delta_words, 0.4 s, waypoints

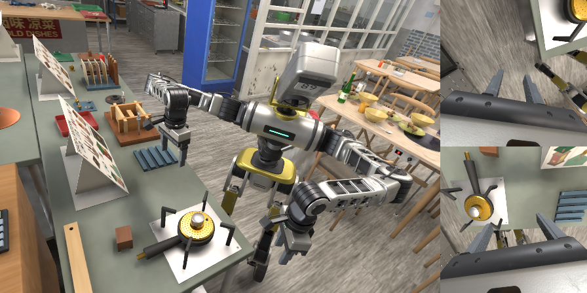R -75 537 672, 0 100 0, -68 0 73, 93. L 262 584 379, 0 100 -1, -1 1 100, 42. Base. Camera 1603, 9 58 81, 99 -16 0

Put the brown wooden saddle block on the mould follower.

R left 44 down 56 near 65 cw 41 close 30 L right 0 B500500500
